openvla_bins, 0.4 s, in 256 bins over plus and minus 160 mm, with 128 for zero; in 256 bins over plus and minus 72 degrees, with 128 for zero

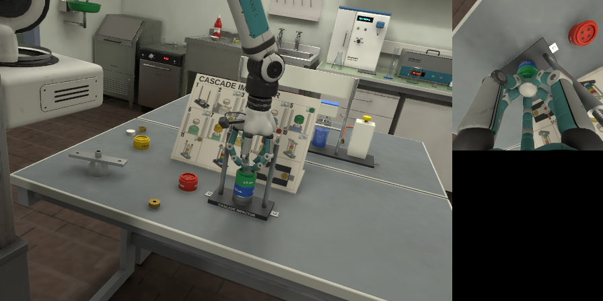R 59 31 969, -14 91 39, 34 -32 88, 30, tips 0 -23 146, 22 -7 145, 14 19 146, -13 18 146, -21 -7 146. Base. Camera 522, 14 -91 -38

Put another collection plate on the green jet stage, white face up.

127 135 131 128 127 128 24 128 128 128 128 128 128 128 128 128 128 128 128 128 128 128 128 128 128
